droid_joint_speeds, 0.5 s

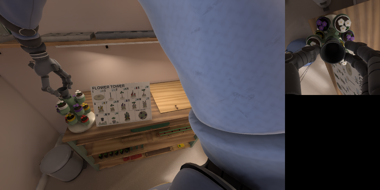R joints 146 -14 -146 91 -14 52 -123, 746 191 313, 1 0 -100, 85 -53 1, 51, tips 0 -37 177, 15 36 178, -15 36 178. Torso joints 601. Base. Head -25 39. Camera 134 -37 648, 70 -33 -63, -42 -91 0

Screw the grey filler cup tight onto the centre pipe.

[0.00, 0.00, 0.00, 0.00, 0.00, 0.00, 0.00, 0.82, 0.000, 0.022, -0.004, 0.000, -0.019, -0.003, 0.000, -0.014, -0.002, 0.000, 0.000, 0.000, 0.000, 0.00, 0.00]
